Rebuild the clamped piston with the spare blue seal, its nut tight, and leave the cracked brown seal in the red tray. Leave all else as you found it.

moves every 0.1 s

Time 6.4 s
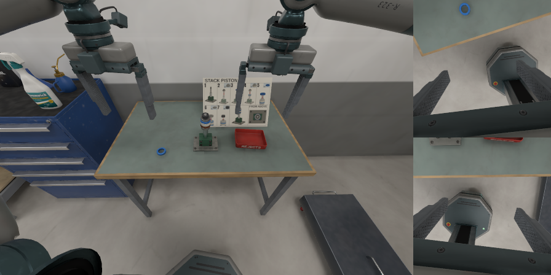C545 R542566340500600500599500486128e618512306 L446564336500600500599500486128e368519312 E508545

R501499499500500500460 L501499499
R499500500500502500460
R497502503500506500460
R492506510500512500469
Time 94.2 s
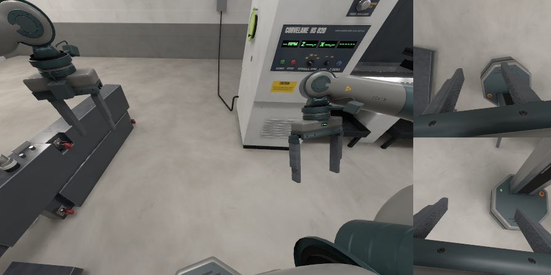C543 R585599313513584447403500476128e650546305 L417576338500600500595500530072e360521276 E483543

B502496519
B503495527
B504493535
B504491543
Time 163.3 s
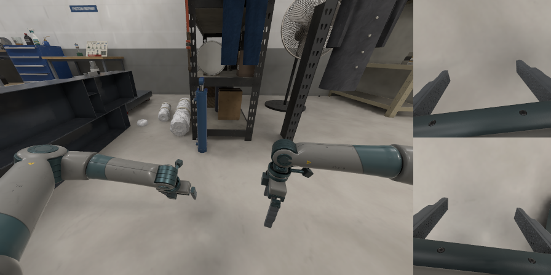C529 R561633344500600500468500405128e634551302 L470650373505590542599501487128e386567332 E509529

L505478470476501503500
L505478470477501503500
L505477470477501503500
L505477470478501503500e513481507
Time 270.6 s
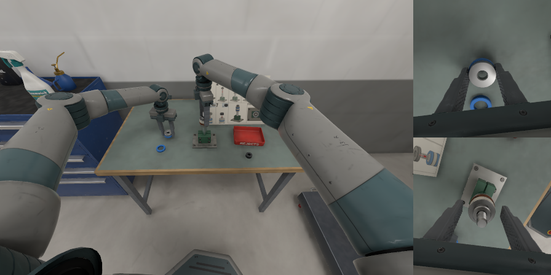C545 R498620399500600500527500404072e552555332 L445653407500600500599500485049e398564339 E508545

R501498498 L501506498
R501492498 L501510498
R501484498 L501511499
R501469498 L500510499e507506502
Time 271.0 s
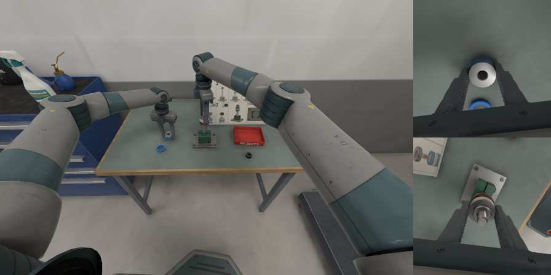C545 R498617399500600500527500404047e552554332 L445657406500600499599500485049e398566338 E508545

R501456497 L500508498e506504502
R501448497 L500504498
R503449495
R512461490
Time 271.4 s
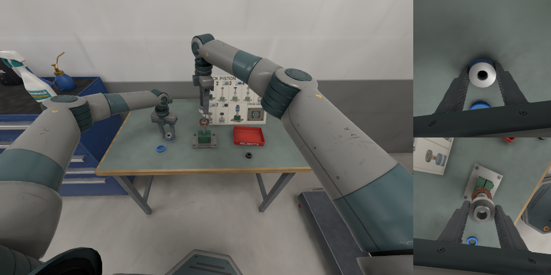C545 R499602399500600500527500404047e551545331 L445659406500600500599500485049e399566339 E508545

R523477483
R536498475
R545514468
R549529465
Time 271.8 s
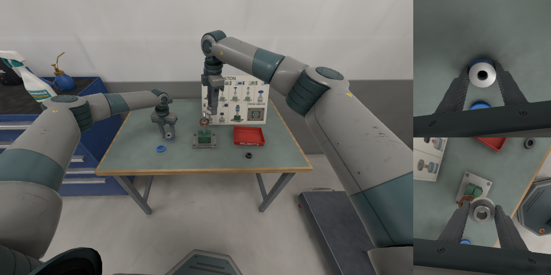C545 R510601391500600501527501404047e568544332 L445659406500600500599500485049e399566339 E508545

R548537465
R544544467
R541549469
R537553471
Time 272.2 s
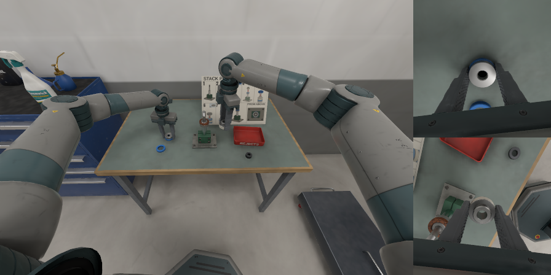C545 R524616381500600501527501404047e589554329 L445659406500600500599500485049e398566339 E508545

R534556474
R529559478
R524562482
R517562486
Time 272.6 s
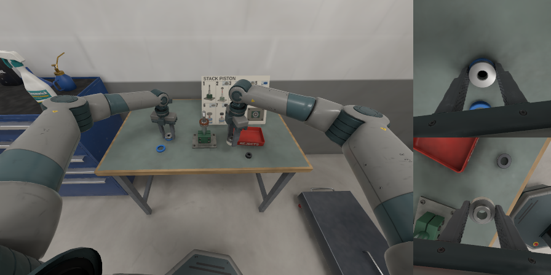C545 R533637375500600500527500404047e601566324 L444659406500600500599500485049e398566339 E508545

R512558490
R507546494
R504531497
R501516498
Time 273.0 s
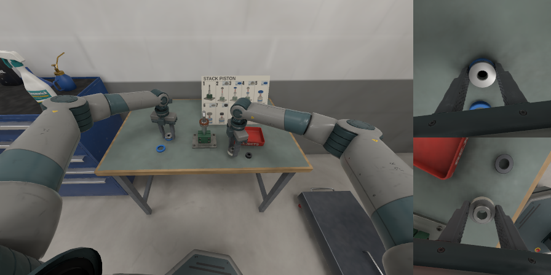C545 R536652373500600500527500404047e603575321 L444659406500600500599500485049e398566339 E508545

hold
hold
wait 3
R500498500
hold
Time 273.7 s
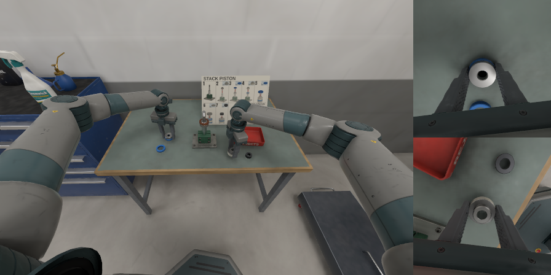C545 R535653373500600500527500404047e603576321 L445659406500600500599500485049e398566339 E508545

hold
hold
R500501499
R500505499
R500510499
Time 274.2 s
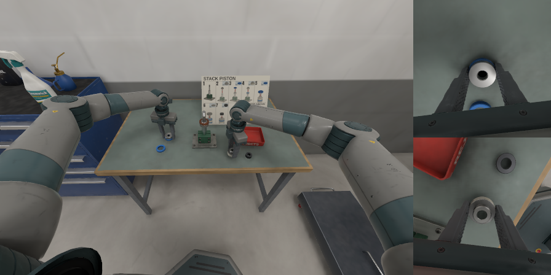C545 R535655373500600500527500404047e603577321 L445659406500600500599500485049e398566339 E508545

R501512499
R501511499
R501509498
hold
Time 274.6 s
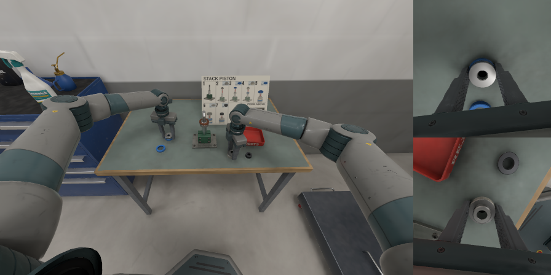C545 R535659373500600500527500404047e602579321 L445659406500600500599500485049e398566339 E508545

hold
hold
R501500499500500500525 L501500499500500500521
hold
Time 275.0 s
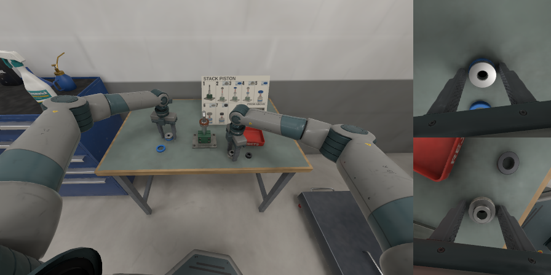C545 R535659373500600500527500404071e602579321 L445659407500600500599500485070e398566339 E508545

hold
hold
R500498499 L500497499
R500492499 L500493499
R500484499 L500487498
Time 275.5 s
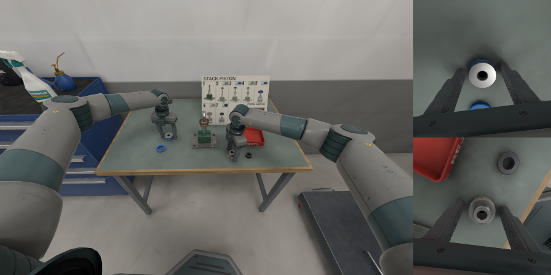C545 R535659373500600500527500404072e602579321 L445659407500600499599500485070e398566339 E508545

R500468501 L500478497
R499454504 L499472492
R495442512 L495471481
R491438520 L490474467
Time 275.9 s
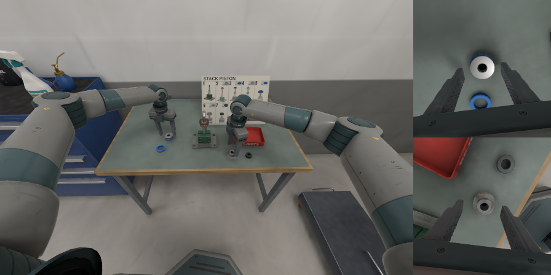C545 R535646375500600500527500404072e602572322 L444651405500600500599500485070e395562338 E508545

R484440528 L485481455e463487480
R478443533 L483489449500500500500e461490477
R471449536 L485500452e466495478
R464456537 L488510460
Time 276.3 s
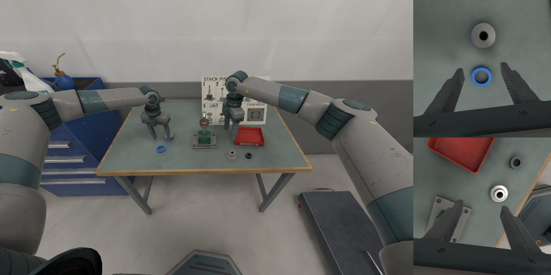C545 R529627385500600500527500404072e592561328 L439647390500600501599500485070e381559330 E508545

R456462535 L494514475
R450469532 L497514488
R443480525
R441491518
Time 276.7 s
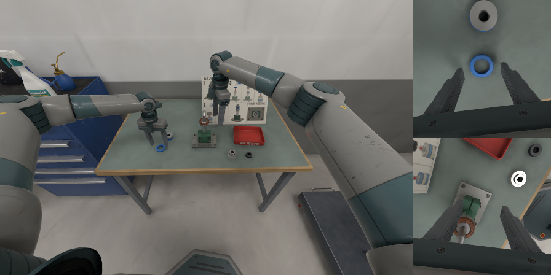C545 R513616397500600499527499404072e568553332 L437651384500600500599500485070e378560327 E508545

R451505510 L501500498
R465517504
R482522500
R493520499
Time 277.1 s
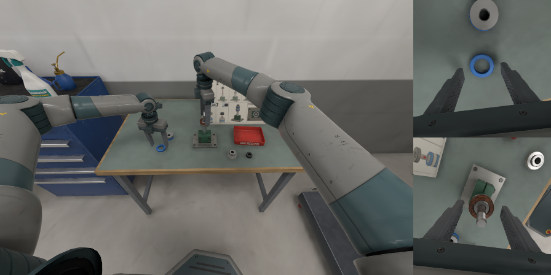C545 R499619399500600499527499404072e551554332 L438652384500600500599500485070e378560327 E508545

R499512499
hold
R501501498 L500499499
hold
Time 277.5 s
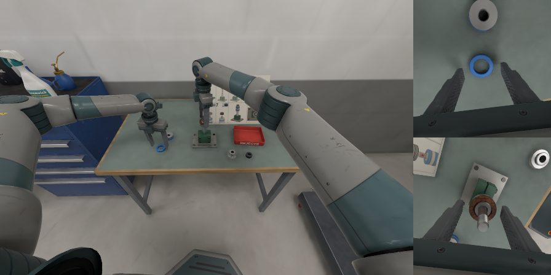C545 R498623400500600500527500404072e551556332 L437652384500600500599500485070e378560327 E508545

hold
hold
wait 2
R502499497
hold
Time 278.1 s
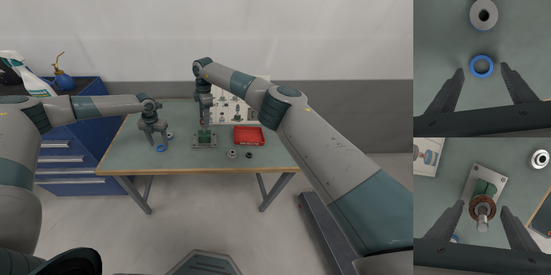C545 R498623399500600500527500404072e551556332 L437652384500600500599500485070e378560327 E508545

hold
hold
hold
R500498498500500500465 L500502500
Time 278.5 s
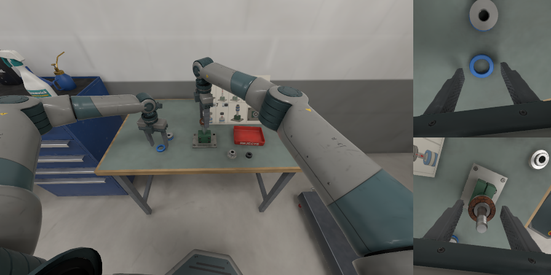C545 R499623399500600500527500404069e552556332 L437652384500600500599500485070e378560327 E508545

L500506500
R501492498 L500511500
R501484498 L501514500
R501469498 L501514500
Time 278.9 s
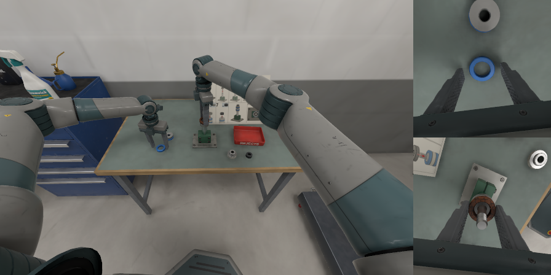C545 R498620399500600500527500404049e552555332 L437656384500600500599500485070e379562327 E508545

R501457498500499501500 L501511499
R501448498
R503446498 L501502499
R509452499500499500500
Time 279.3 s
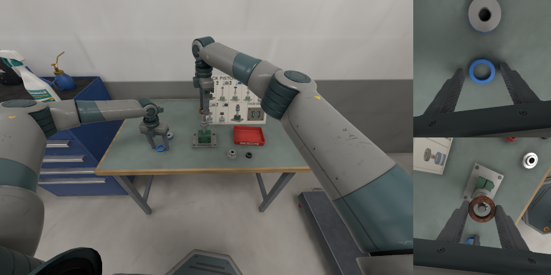C545 R499604399499600500528500404049e551546332 L437658384500600500599500485070e379563328 E508545

R519462500
R536480502
R552496504500499500500
R562513505
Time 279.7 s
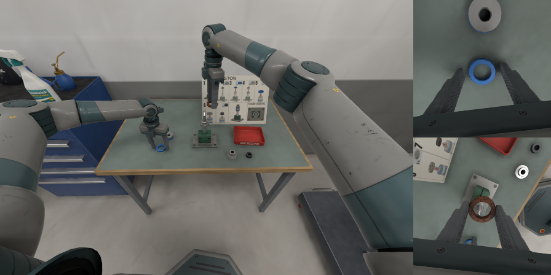C545 R510597401500600500529500404049e558541332 L437658384500600500599500485070e380563328 E508545

R566523505500498500500
R564530505
R562533505
R560537504499499500500
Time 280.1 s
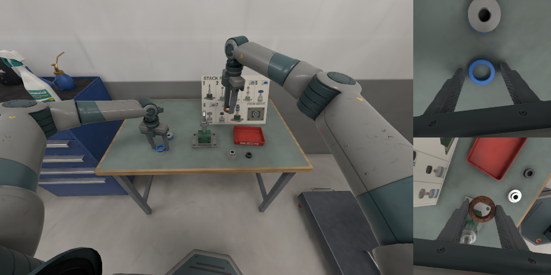C545 R531607403500600500530500405049e576547331 L437658384500600500599500485070e379563328 E508545

R558539505
R556542505500499500500
R554545505
R551549504501499500500
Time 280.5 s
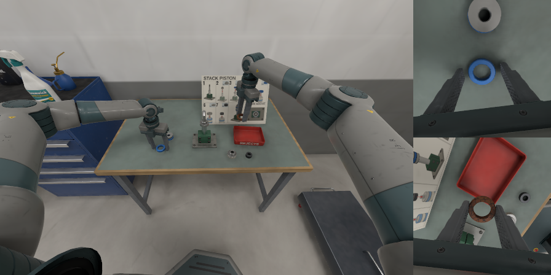C545 R549622405500600499531500405049e587555329 L437658384500600500599500485070e379563328 E508545

R547551503
R539553502500499500500
R530552501
R518544500500499499500
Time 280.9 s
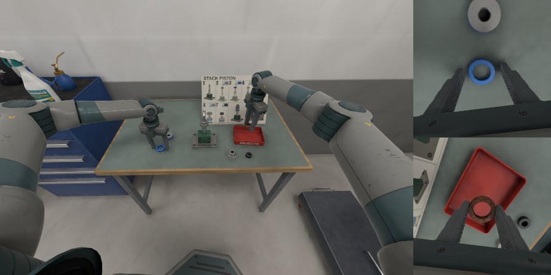C545 R562640407499600499532499405049e592564327 L437658384500600500599500485070e379563328 E508545

R509532499501499499500
R503517499
R501506499
hold
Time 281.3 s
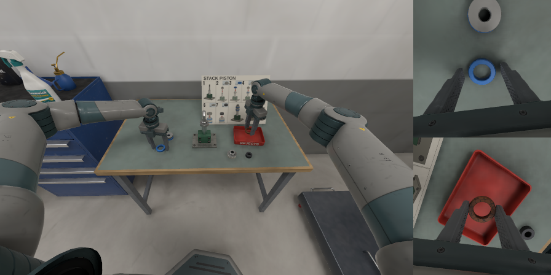C545 R563646407500600500533500406049e592569327 L437658384500600500599500485070e379563328 E508545

hold
R501506498
R501514498
R500523498
R500528498
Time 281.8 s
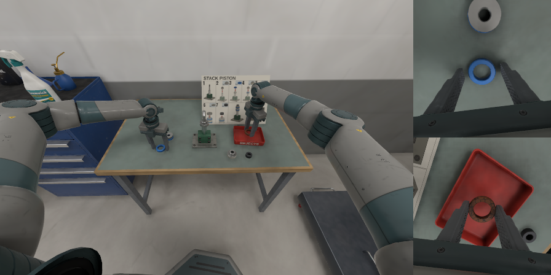C545 R563650407500600500533500406049e591571327 L437658384500600500599500485070e379563328 E508545

R500525498
R501519498
R501510498
hold
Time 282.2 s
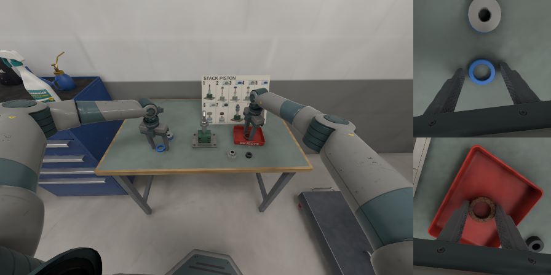C545 R563658407500600500533500406049e589575326 L437658384500600500599500485070e379563328 E508545

hold
hold
R501500498500500501521 L500499499500500500467
hold
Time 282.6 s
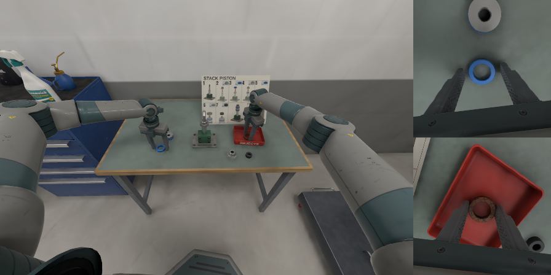C545 R563658407500600500533500406064e590575326 L437658384500600500599500485055e379563328 E508545

hold
R501499498500500500500
R501495498 L501495499
R500490498 L501488499
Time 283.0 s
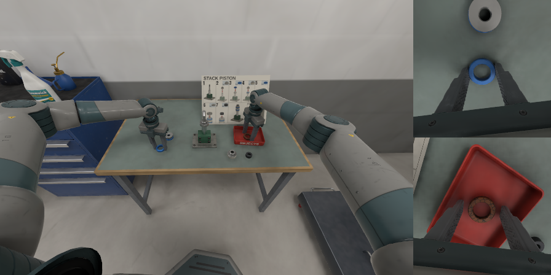C545 R563658407500600500533500406070e590575326 L437658384500600500599500485049e379563328 E508545

R500479499 L502474499
R500466498 L504458499e499480501
R497456494 L510445501e503473504
R490452485 L518438503
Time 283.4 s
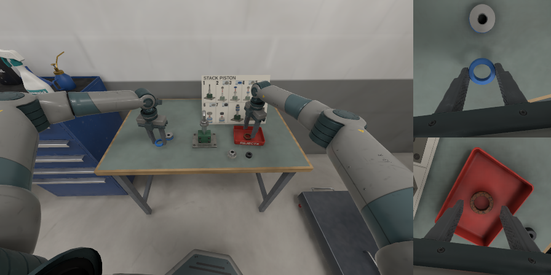C545 R563647406500600500533500406070e593570326 L439644384500600500599500485049e378558327 E508545

R481457475 L528437505
R472468463 L536440507
R465481455 L543443509
R461493450 L547447511
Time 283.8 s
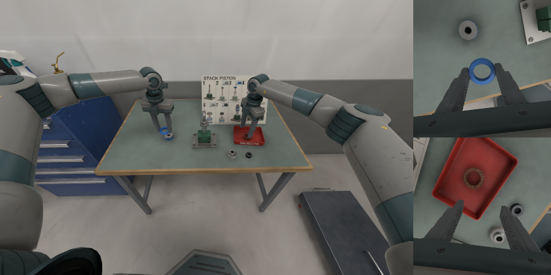C545 R553637395500600501533501406070e601565324 L450625387500600500599500485049e384549332 E508545

R460502449 L551450511e544476524
R460510449e504515496 L554454512e549476524
R462517452 L556457512e551477522
R467522458 L559461513e557480522
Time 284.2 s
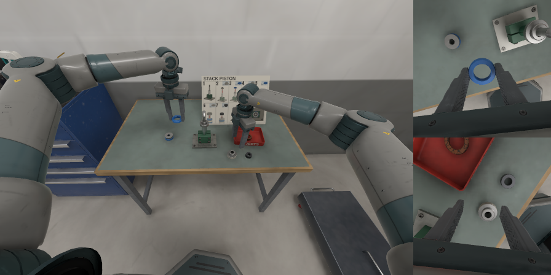C545 R540641379500600501533501406070e604568322 L468611392500600499599500485049e398541339 E508545

R476522470 L560464514
R486520482 L562467514
R495515492 L561474514
L558481513
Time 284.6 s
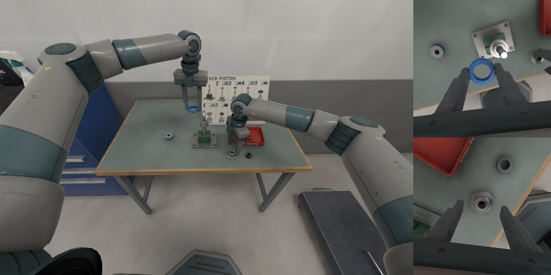C545 R535647373500600500533500406070e603573322 L488600397500600499599500485049e418536345 E508545

R500503498 L546492510
L529502506
L514507502
hold
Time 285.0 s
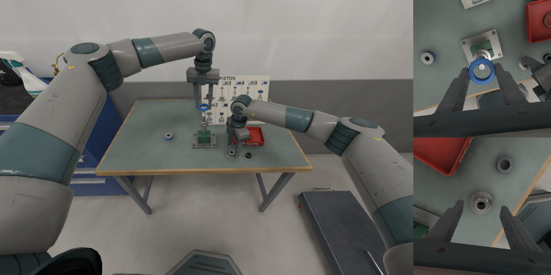C545 R535648373499600500533500406070e603574322 L498601399500600500599500485049e430536347 E508545

hold
hold
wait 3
R499499500 L499500499
hold
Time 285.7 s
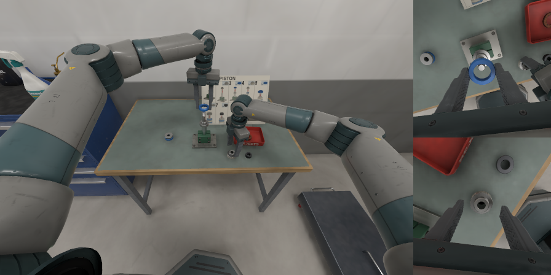C545 R535648373499600500533500406070e603574322 L498601399500600500599500485049e430536347 E508545

L499500499
hold
hold
L499505498
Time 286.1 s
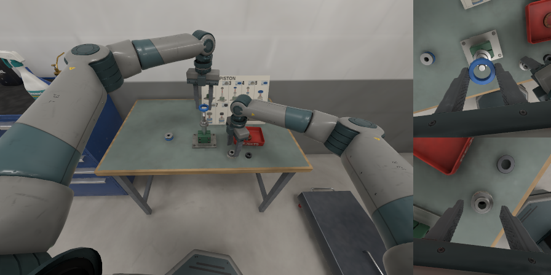C545 R535648373499600500533500406070e603574322 L498601399500600500599500485049e430537347 E508545

L499512498e502505501
L499523498
L500532499
L500538499
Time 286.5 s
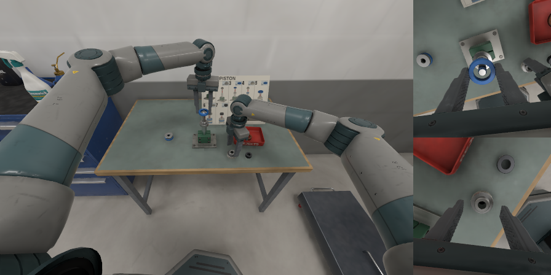C545 R535648373499600500533500406070e603574322 L498610399500600500599500485049e429539348 E508545

L500538499
L500532499
L500524498
L500518498
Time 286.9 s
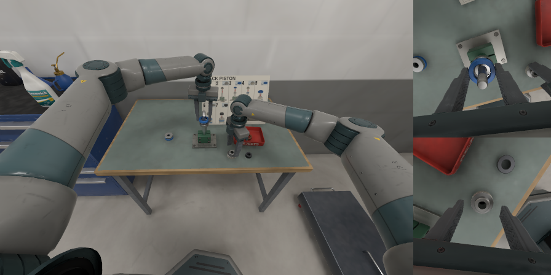C545 R535648373499600500533500406070e603574322 L498620399500600500599500485049e429546348 E508545

L500513498
hold
L500504499
hold
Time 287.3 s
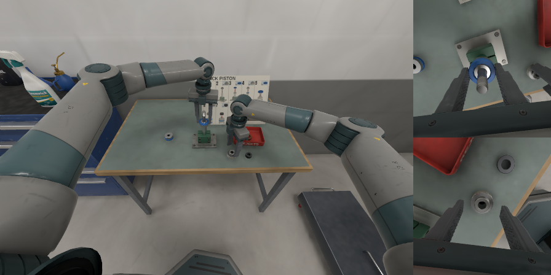C545 R535648373499600500533500406070e603574322 L498623399500600500599500485049e429548349 E508545

hold
L500500499500500500523
hold
hold
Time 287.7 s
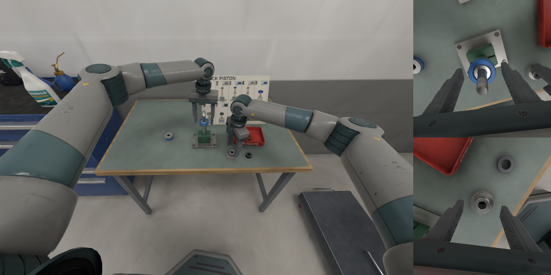C545 R535648373499600500533500406070e603574322 L498623399500600500599500485072e429548349 E508545

hold
L500495499
L500490499
L499478499e504487500
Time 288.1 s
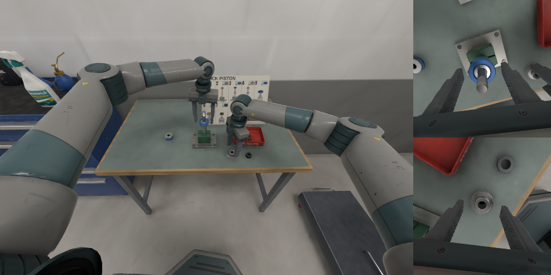C545 R535648373499600500533500406070e603574322 L498622399500600500599500485072e429548349 E508545

L499463499
L494450499
L487442500
L475448501
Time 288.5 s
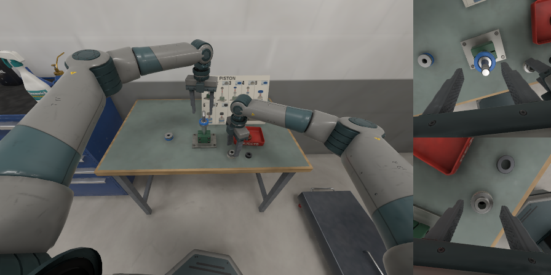C545 R535648373499600500533500406070e603574322 L495606400500600500599500485072e428540348 E508545

L463461504e479481494
L452482506e470492493
L445502506e463503492
L443520506e463512493
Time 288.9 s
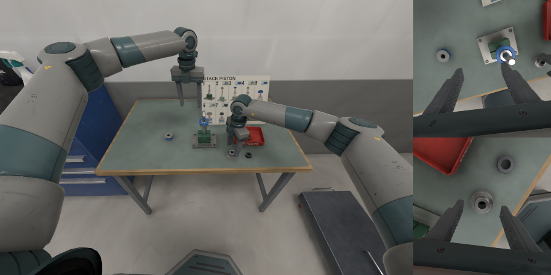C545 R535648373499600500533500406070e603574322 L480600402500600500599500485072e418535345 E508545

L444532506e464520493
L447539506e466524492
R500499499 L451544505e472527494
L455548504e475526493
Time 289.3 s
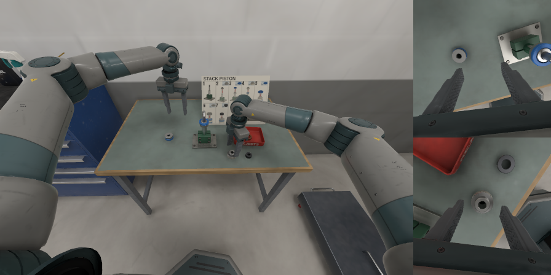C545 R535648373499600500533500406070e603574322 L462614404500600500599500485072e405542342 E508545

L458551504e479529494
L462552504e483529494
L465555503
L471556502
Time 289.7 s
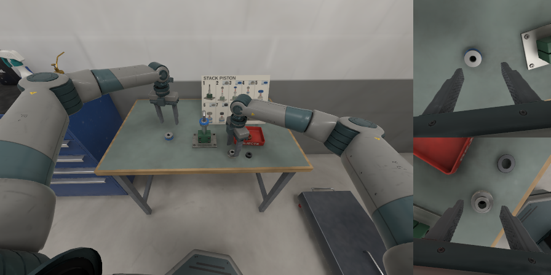C545 R535647373500600500533500406070e603573322 L449631406500600499599500485072e398550340 E508545

L478554502
L486547500
L492536500
L497522499
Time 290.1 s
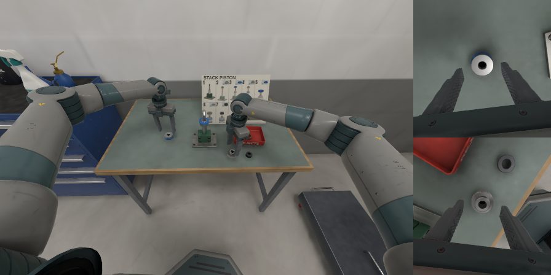C545 R535646373500600500533500406070e603573322 L444646406500600499599500485072e396559338 E508545

L500510499
hold
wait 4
L502498499
hold
